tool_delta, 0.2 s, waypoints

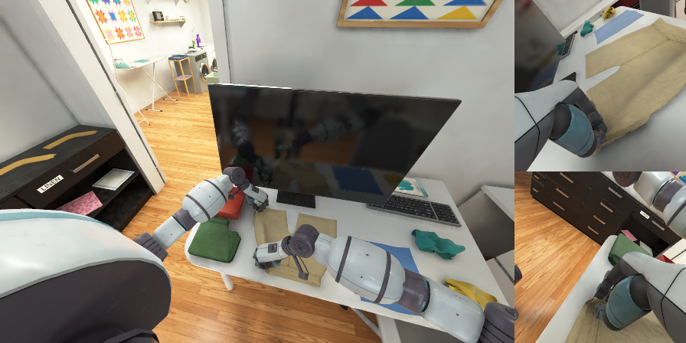R 41 782 264, -1 100 0, -99 -1 16, 1, tips 23 52 151, 30 73 153, 6 73 154. L 2 780 547, -1 100 0, -100 -1 6, 0, tips 21 -57 149, 28 -69 154, 6 -68 153. Base. Head 25 43. Camera 1079, 0 68 73, 100 0 0

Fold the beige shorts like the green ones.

R499498488496500501499t503526489i499481492m501490496 L499496476496499501500t504479490i500520492m501507497 B500500500
